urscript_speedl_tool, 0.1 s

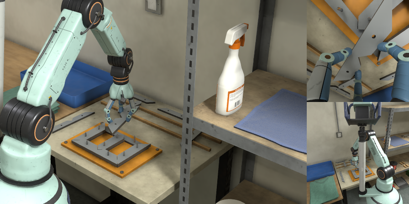R -108 977 1719, 2 100 -1, -92 2 39, 69, tips 0 -23 149, 46 27 144, -43 26 145. Base. Camera 1059, 1 47 88, 100 -1 0

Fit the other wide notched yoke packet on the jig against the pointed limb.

speedl(in_tool([0.048, -0.020, 0.007, 0.00, -0.01, -1.26]), a=5)
rq_move(158)
set_thumb([0.000, 0.000, 0.000])
set_index([0.000, 0.000, 0.000])
set_middle([0.000, 0.000, 0.000])
set_base([0.000, 0.000, 0.00])
